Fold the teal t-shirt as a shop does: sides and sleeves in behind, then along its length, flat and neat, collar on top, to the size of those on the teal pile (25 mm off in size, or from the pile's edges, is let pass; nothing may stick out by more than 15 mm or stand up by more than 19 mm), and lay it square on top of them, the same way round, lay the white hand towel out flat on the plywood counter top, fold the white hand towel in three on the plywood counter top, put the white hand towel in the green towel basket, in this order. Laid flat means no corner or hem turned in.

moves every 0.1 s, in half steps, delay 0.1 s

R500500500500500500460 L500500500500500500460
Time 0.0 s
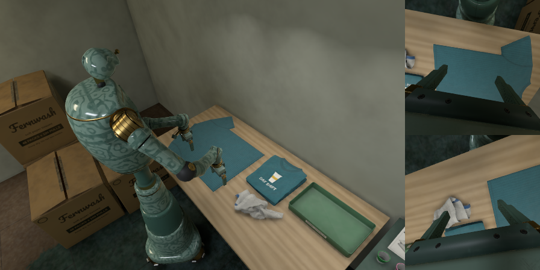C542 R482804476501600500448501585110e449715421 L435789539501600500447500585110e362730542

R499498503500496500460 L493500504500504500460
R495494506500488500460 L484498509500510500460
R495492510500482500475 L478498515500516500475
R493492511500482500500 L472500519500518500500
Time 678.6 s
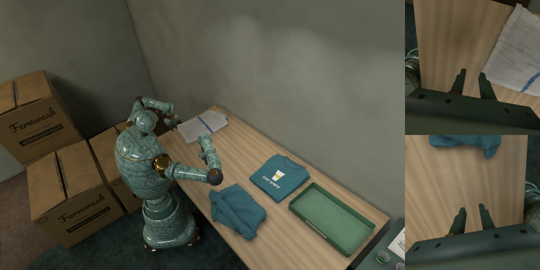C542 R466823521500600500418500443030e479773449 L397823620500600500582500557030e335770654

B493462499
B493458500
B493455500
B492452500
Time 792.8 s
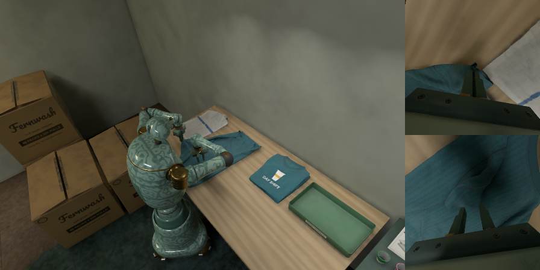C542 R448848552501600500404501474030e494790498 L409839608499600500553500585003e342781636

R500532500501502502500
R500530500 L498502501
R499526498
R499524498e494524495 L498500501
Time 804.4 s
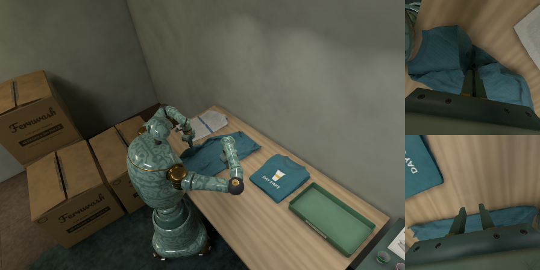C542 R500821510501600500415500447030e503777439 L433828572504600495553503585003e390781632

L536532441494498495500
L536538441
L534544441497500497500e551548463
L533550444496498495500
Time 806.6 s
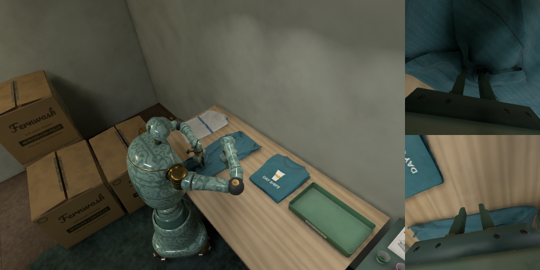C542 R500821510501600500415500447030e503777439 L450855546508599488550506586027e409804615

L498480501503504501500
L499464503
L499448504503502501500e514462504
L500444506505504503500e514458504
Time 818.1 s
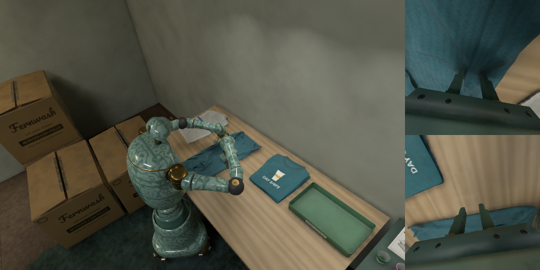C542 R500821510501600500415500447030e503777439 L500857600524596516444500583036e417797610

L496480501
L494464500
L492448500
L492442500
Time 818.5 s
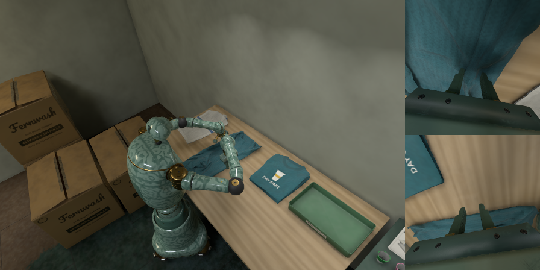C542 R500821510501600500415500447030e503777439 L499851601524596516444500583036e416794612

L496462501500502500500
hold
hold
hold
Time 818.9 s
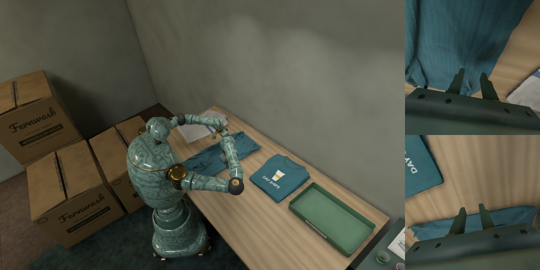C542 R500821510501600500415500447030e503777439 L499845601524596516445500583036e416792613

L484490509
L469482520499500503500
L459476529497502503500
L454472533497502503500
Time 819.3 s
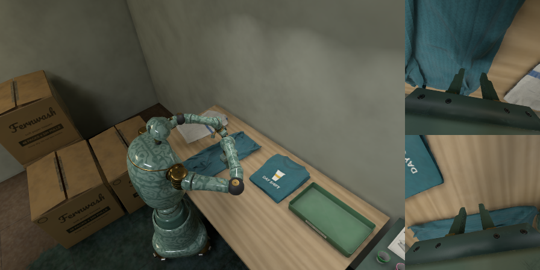C542 R500821510501600500415500447030e503777439 L494842604523596515445500584036e411790618

L447470537497502505500
L442468541497502505500
L438466544497504505500
L437462547498504507500
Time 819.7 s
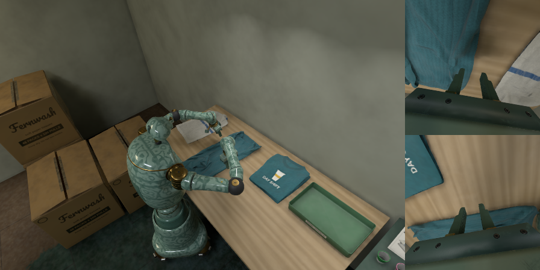C542 R500821510500600500415500447030e503777439 L482836612521597513447500585036e400786627

L438464544496502508500
L442466543495502506500
L445468540497502505500
L449472537497502505500
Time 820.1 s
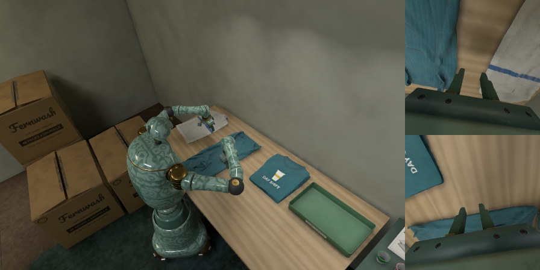C542 R500821510500600500415500447030e503777439 L469828622518598510449500586036e388782633

L457476530497502505500
L468480525
L481488514
hold
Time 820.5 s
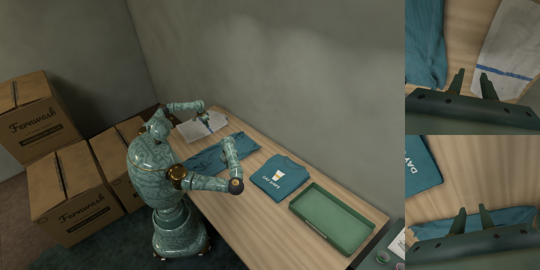C542 R500821510501600500415500447030e503777439 L461823628516598509450500586036e381780635

hold
hold
hold
R507502510502500499470 L508502500502506499464
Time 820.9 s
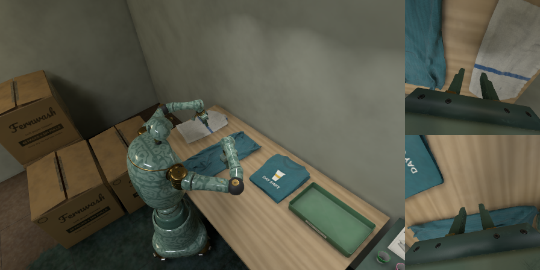C542 R500821510501600500415500447030e503777439 L461823629515598509450500586036e381779635

R517506520505500496500 L519506500506512498500
R522510525506500494500 L523510501510516497500
R525510526506498494500 L526510502510518497500
R526510530508498491500 L528510502511518496500
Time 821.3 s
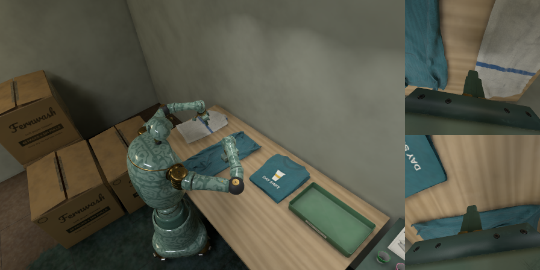C542 R504822514503600503416504447000e504780442 L465825629518598512458496591000e385782634

R528514531510500491500 L532510503511520496500
R532514534510500491500 L534512502513522496500
R533514538510498491500 L536512501513524496500
R535514539510498491500 L537512503513524496500
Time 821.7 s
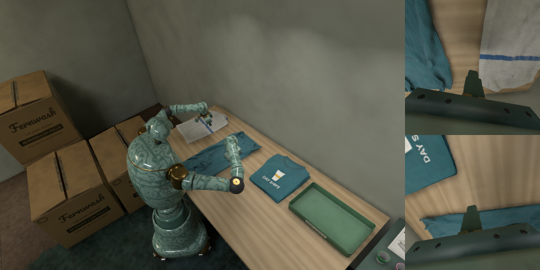C542 R511826522510599509416513447000e504784446 L472827629522596518473488596000e390785632

R538516541512498490500 L539514503515526495500
R538518543513498488500 L542514502517528495500
R539518544513498488500 L544516501517528495500
R541516546513498488500 L543516503515528495500
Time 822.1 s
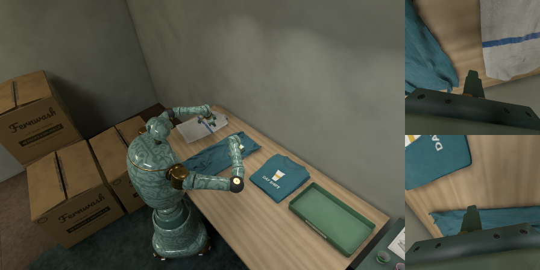C542 R519829531517597518419524447000e504790451 L481831630529593524492477597000e395789629

R542516548513498488500 L545516505515530495500
R542518548513500488500 L547516502517530493500
R544518549513500488500 L547516502519530492500
R544520549513498488500 L547516504517530495500
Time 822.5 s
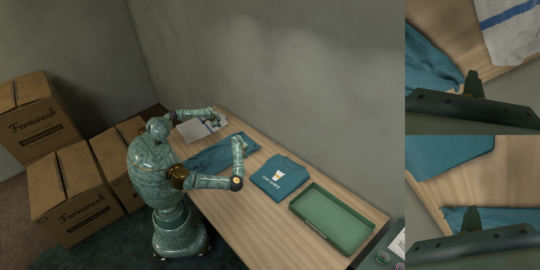C542 R529834542525593526422535448000e503796458 L492835631539588527513465593000e400793626

R543518550515498487500 L547516504517530495500
R542518548515498487500 L545516503517530493500
R542518548513498488500 L545516503517530493500
R541516546513498488500 L545516503517530495500
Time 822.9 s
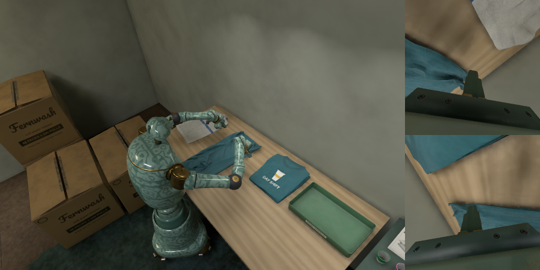C542 R539838552532588535426546451000e501800465 L502839632548583529531453582000e404795622

R541516546513498488500 L543514503517528495500
R541516544513498488500 L543514503515528495500
R538514543511500488500 L541514504515526493500
R536514541512500490500 L539512503515526493500
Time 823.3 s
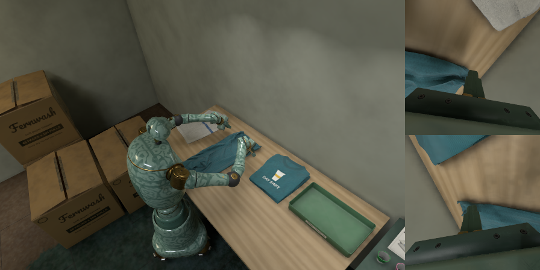C542 R548842562538582543431556454000e499803473 L512842633557578527546443567000e409797618

R533514538512498490500 L536512501513524496500
R532512534510498491500 L534510502511522496500
R532510534510500491500 L532510503511520496500
R527508532510500491500 L528508502511518496500
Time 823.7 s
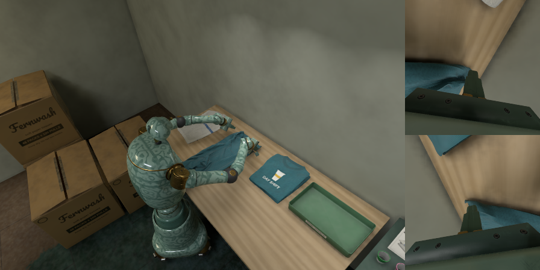C542 R556846571543576549435564458000e497804481 L521845633564573524555435552000e414798613

R523508528508498491500 L525508501511518495500
R523506526508498493500 L525508501509516495500
R519506521506500494500 L521506502508514498500
R512502511 L511502501
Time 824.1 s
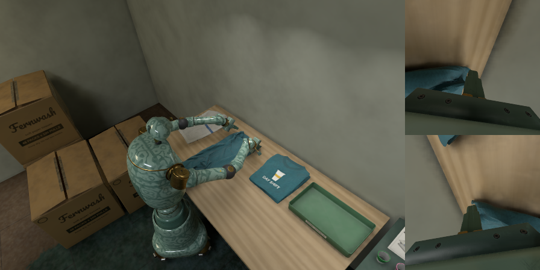C542 R561848577546571554439569461000e494804488 L526848634569570520559430540000e419798607

R503498503 L502498499
hold
hold
R500514500502500499500 L500514500
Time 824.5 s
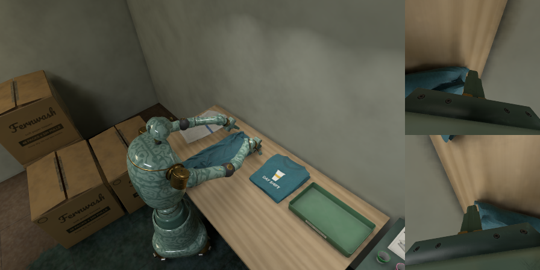C542 R562848578547570554440570462000e494803489 L527848634569569520560429538000e420798606

R499528498 L498528501
R499534498 L499532498
R498530501 L501528496499502498500
R490516514 L508516485
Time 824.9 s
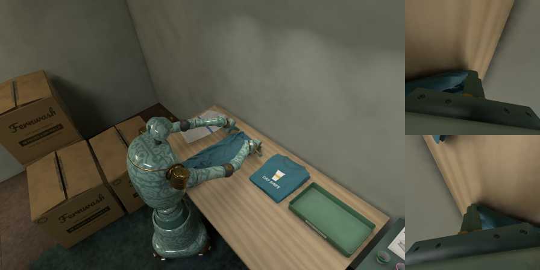C542 R562854578547569555440571462000e492806491 L528854634569569520560429538000e421801603

R483504526 L515504472500500500500
R482498531 L519498467
R480498531 L518498465
R480498531 L518498465
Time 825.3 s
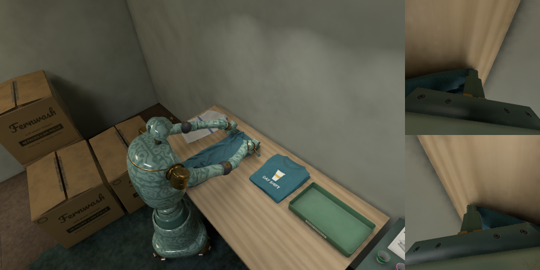C542 R559856583547569555440571462000e489805498 L531855628570569519560429538000e425800597

R480498531 L518498465
R480498531 L518498465
R480498531 L517498466
R478498532 L510498478
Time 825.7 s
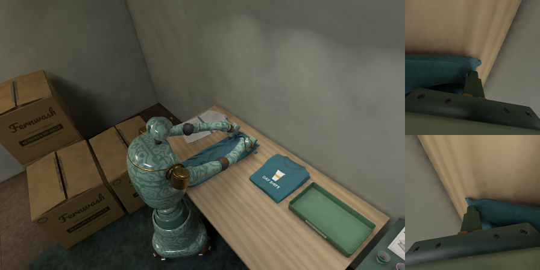C542 R555856590547569555440571462000e484802506 L535855620570569519560429538000e431798587

R480498529 L502498493
R489498518
R495498506
hold
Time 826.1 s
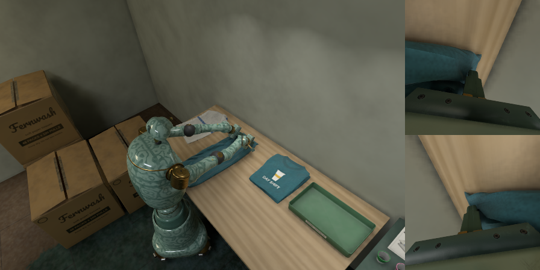C542 R552856595547569555440571462000e479798514 L536855619570569519560429538000e432798586

hold
hold
hold
hold
R499490490499500503500 L489490504499500503500
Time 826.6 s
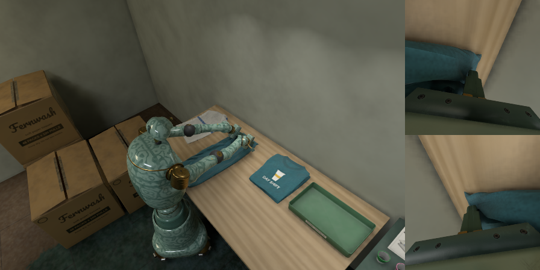C542 R552856595547569555440571462000e479798514 L536855619570569519560429538000e432798586

R495484476495502504500e556530424 L475486508498498507500e456508589
R488480462491502505500e555520422 L461482510499498509500e456496583
R483474453490502507500 L451476511497498511500
R483466445490502509500 L443466513496496514500
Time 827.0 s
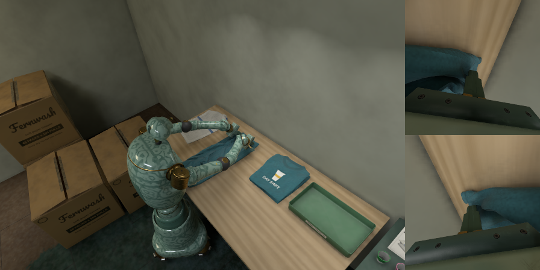C542 R550851588546574550437566460000e490803498 L529851621565574519564434539000e422798604

R481466439488502510500 L440464516496496516500
R482464434486504510500 L436462518496496516500
R481460431485504511500 L433460519497496518500
R478456429485504511500 L429458520496496520500
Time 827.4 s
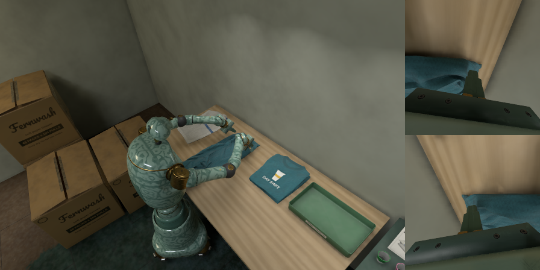C542 R546844574541581541431558456000e497802484 L515843625555581520570442543000e412794616

R478456427485504513500 L429458520496496520500
R479458427485504513500 L429456520495496518500
R480458429485502511500 L429456520495496518500
R481458431485504511500 L433458519495496518500e467462529
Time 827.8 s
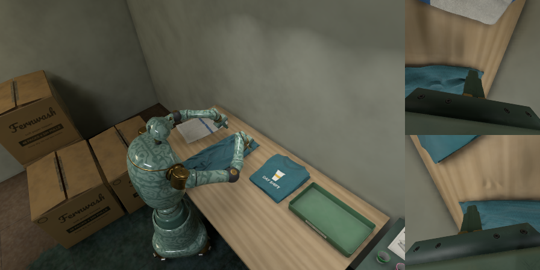C542 R541834558536588531426547452000e501798473 L499834629543588519575454547000e404788624

R482460434485504511500e516464464 L436460518495496518500
R483462438486502510500 L440464516496496516500
R483466445486502510500 L444468515496496516500
R485472450488504510500 L452470513496498514500
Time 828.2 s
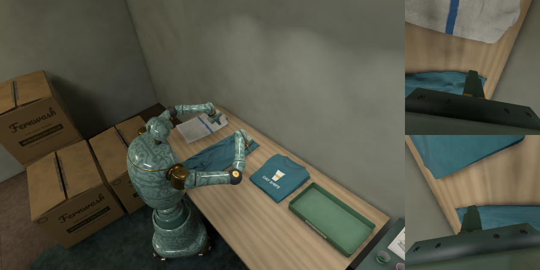C542 R537827545530593521422536450000e504791465 L486827633531593517579464550000e397781629

R488476460492502507500 L459474511497498511500
R491482471494500506500 L473482506
L489492504499500504500
hold
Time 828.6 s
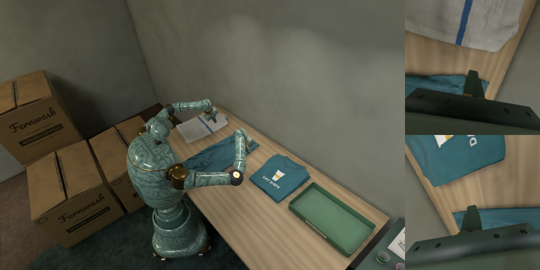C542 R535823539526595517420531449000e505788461 L480823634526595516581469551000e394778631

hold
L497498497500498500530
L490502482497496499500
L482508470492492496500
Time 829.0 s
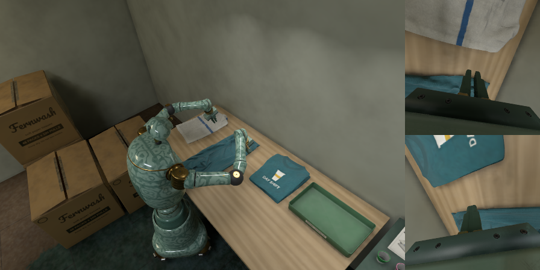C542 R536823539526595517420531449000e505788461 L480824633526595516580470552030e394778631

L477512459491490497500
L474514451491488497500
L471516446488486495500
L467516441486486496500
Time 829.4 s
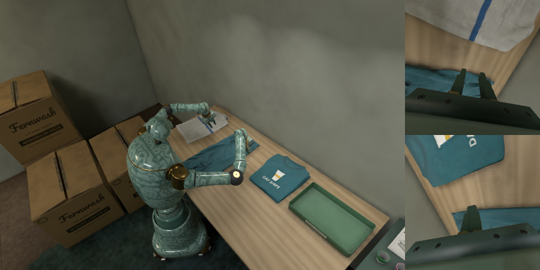C542 R536823539526595517420531449000e505788462 L474827623528595511573471561030e389780633

L466518437484484496500
L465520433484482495500
L461520428484482495500
L460520426484482495500
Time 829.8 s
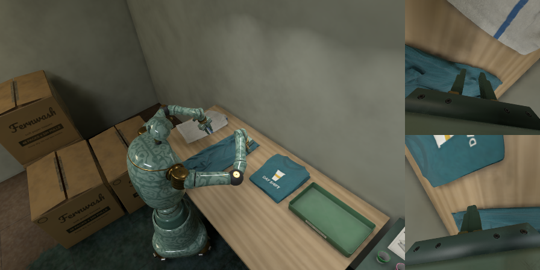C542 R536823539526595517420531449000e505788462 L466831608531595504563476574030e383782635

L460520426482482495500
L460522424482482495500
L460522424484482495500
L460520426484482495500
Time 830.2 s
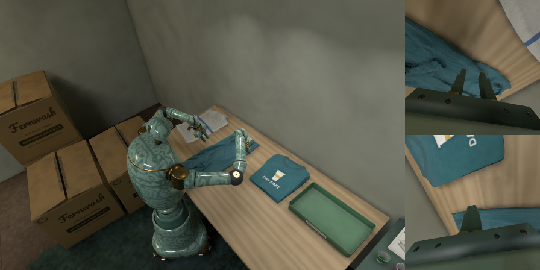C542 R536823539526595517420531449000e505788462 L458836591535594496551484584030e379785635

L461520428484482495500
L462520430484484495500
L465518435484484495500
L467518439484484496500
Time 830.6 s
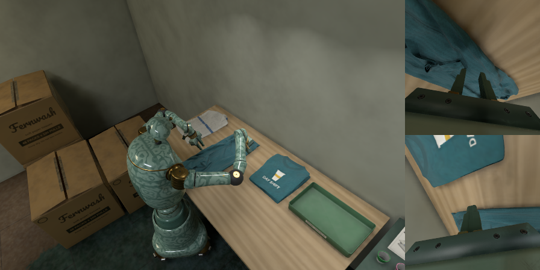C542 R536823539526595517420531449000e505788462 L450841576540591490539493592030e378790635

L470516444489486497500
L474514449489488497500
L476512455489490497500
L479508465492492496500
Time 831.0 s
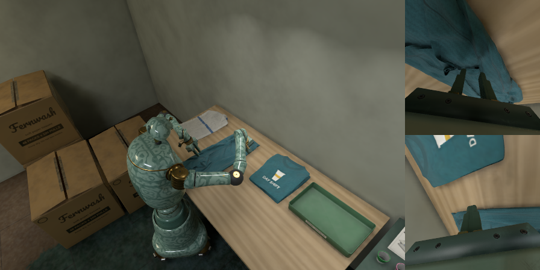C542 R536823539526595517420531449000e505788462 L444844565543589486530501595030e380796633

L487504479495496497500
hold
L499500498500500500500
hold
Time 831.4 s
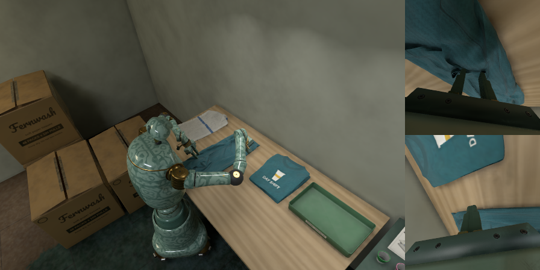C542 R536823539526595517420531449000e505788462 L442845563544588485528502596030e380798632

hold
L500516500
L500534500
L498540501
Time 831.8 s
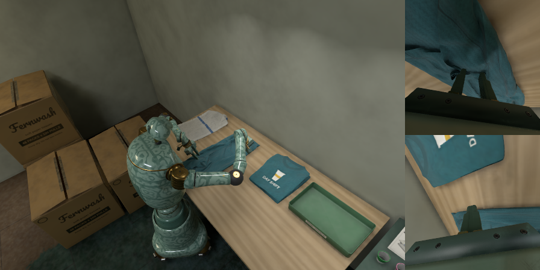C542 R536823539526595517420531449000e505788461 L442849563544588485528502596030e379800632

L502536499500502500500
L515522495
L528506489
L534498487e539496490
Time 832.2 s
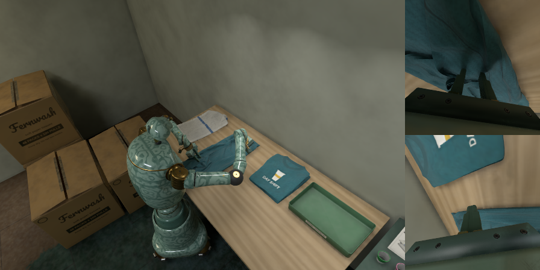C542 R536823539526595517420531449000e505788462 L446854562544588485529502596030e381804630

L536496487
L534496489
L534498489
L532500488502500508500
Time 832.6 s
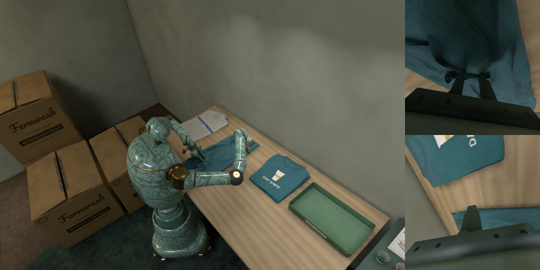C542 R536823539526595517420531449000e505788462 L454854559544588485529502596030e389803627

L530500489505500515500
L528500489508500519500
L529500491508500519500
L529498491508500519500
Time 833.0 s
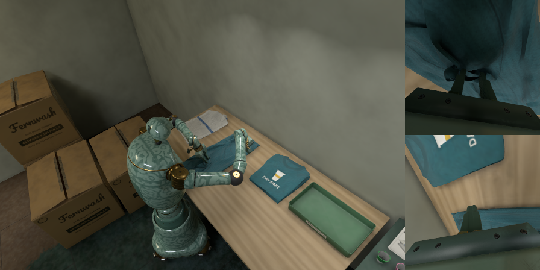C542 R536823539526595517420531449000e505788462 L460854557532594489528502596030e402800622

L529498491506500519500
L528500489506500519500
L526494490507500517500
L523460493505500511500
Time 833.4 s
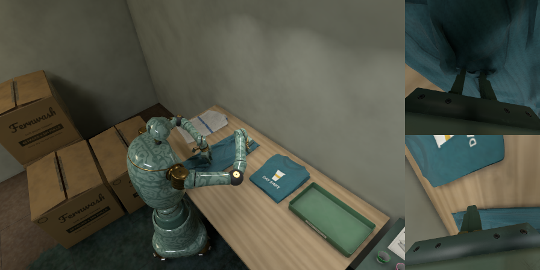C542 R536823539526595517420531449000e505788462 L467854555518598494528501596030e413795615

L517432495
L507450496
L501480497
hold
